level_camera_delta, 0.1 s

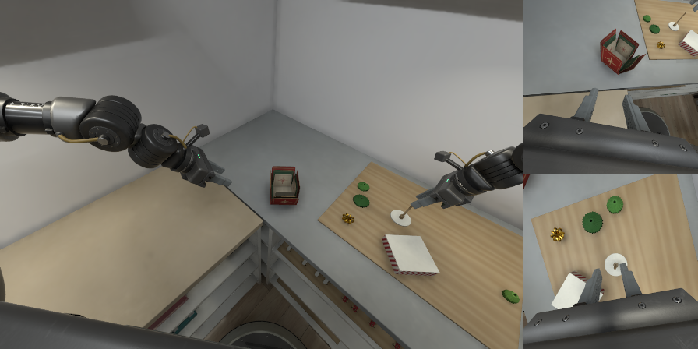R 490 505 365, -23 94 25, 75 0 66, 33. L -113 425 396, 56 77 31, 47 0 -88, 45. Base. Camera 1425, 0 73 69, 100 0 0

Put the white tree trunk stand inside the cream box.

R506528503 L500500500
